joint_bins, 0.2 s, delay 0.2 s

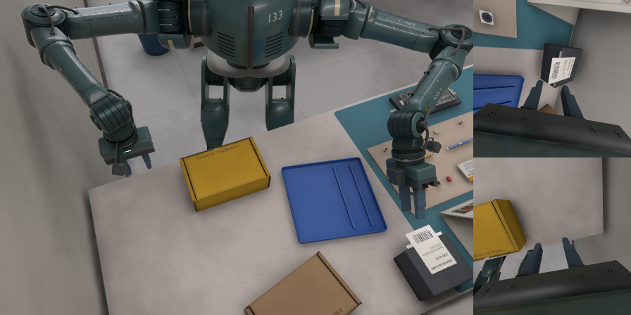R joints 121 55 -118 103 -74 84 23, 454 -281 142, 1 0 -100, 35 -94 0, 40. L joints 89 71 -91 110 49 -66 156, 556 386 123, 67 21 -71, 68 21 71, 36. Torso joints 308. Base. Camera 864 -18 865, -52 -2 -86, -2 100 -1

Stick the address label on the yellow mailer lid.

128 128 128 128 128 128 128 93 127 128 128 127 128 129 128 84 128 128 128 128
